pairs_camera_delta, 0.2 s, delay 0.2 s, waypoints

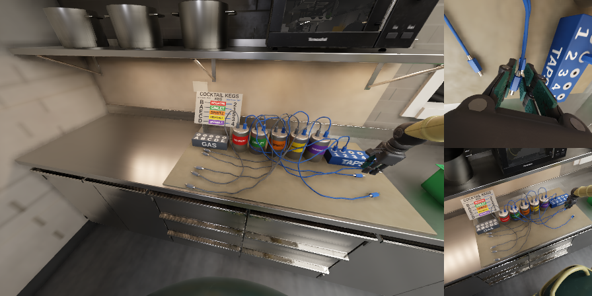R 706 99 708, 10 65 75, 35 -73 58, 18. Base. Camera 604, 0 -80 -60

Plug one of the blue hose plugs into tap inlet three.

position x=+2 y=-21 z=-8 rotation rx=+12.5 ry=+11.9 rz=+6.6 grip=-18 | base forward=+0 left=+0 turn_left=+0.0
